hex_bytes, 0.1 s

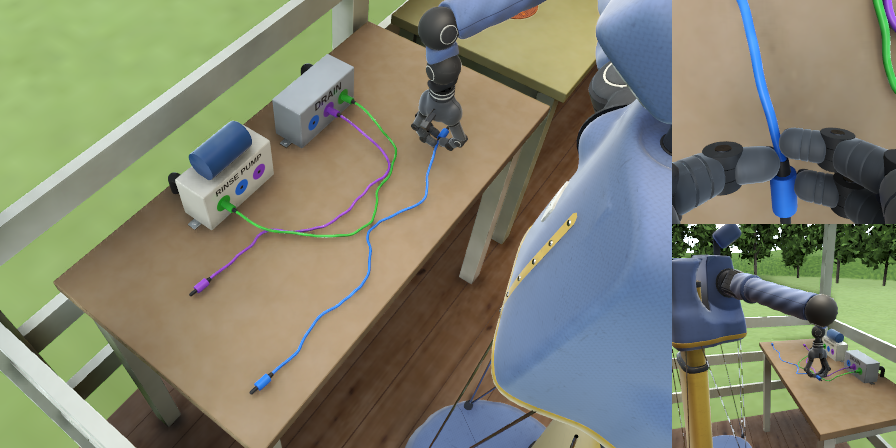R 261 1211 1151, 9 99 7, -79 2 62, 4, tips 0 -14 159, 15 6 160, -15 18 160. Base. Camera 1274, 0 81 59, 100 0 0

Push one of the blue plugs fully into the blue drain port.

80E81E7E18067FE7BDFFF8007E880C80081380D80081280C800800800
